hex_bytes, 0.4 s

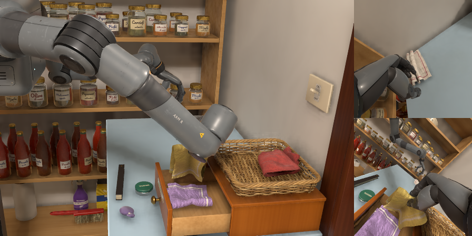R 56 460 972, -7 93 37, -22 -38 90, 0, tips 17 35 125, 24 50 125, 6 50 126, -13 48 121. L -2 504 1508, 0 100 -1, -96 0 -28, 40, tips 16 -19 123, 26 -75 125, 6 -76 125, -15 -76 121. Base. Camera 630, 1 36 93, 100 -4 0

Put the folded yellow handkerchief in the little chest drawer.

7FF7F29047E4805801FFF80080080080080080080080080080080080080080080080080080093B800800800800800800800800800800800800800800800
